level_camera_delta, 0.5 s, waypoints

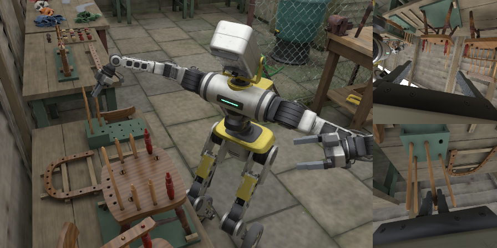R -453 798 1359, -54 77 -35, 54 0 -84, 12. L 370 615 715, -92 34 20, -21 0 -98, 110. Base. Camera 1089, 2 58 81, 100 -3 0

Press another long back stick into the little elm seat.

R500470500500500500488 L500500500
